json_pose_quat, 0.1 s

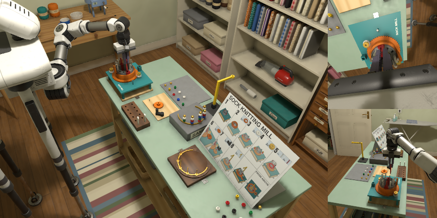R 647 64 215, 0 0 -100, -100 0 0, 5. Base. Camera 179 -1167 1083, 36 62 -69, 86 -50 0
{"arm": {"position": [0.647, 0.064, 0.215], "rotation": [0.002, 0.709, -0.705, 0.001], "gripper": 0.005}, "base": [0.000, 0.000, 0.000]}

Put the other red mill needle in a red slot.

{"arm": {"position": [0.655, 0.082, 0.206], "rotation": [-0.001, 0.709, -0.706, 0.001], "gripper": 0.000}}
